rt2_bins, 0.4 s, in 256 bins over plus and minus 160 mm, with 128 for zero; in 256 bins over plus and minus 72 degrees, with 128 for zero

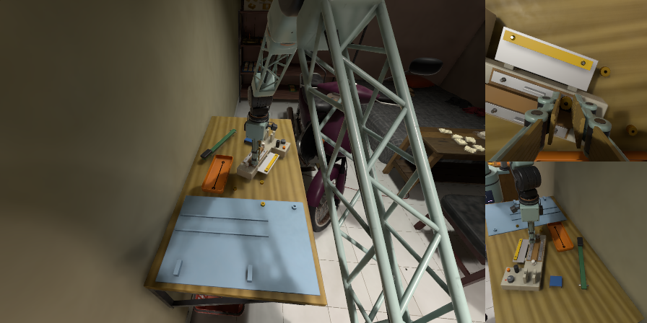R 814 212 93, 0 0 -100, -97 23 0, 19. Camera 63 217 760, 73 6 -68, 9 -100 0

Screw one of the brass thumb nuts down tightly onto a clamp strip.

0 128 128 128 128 128 77 205
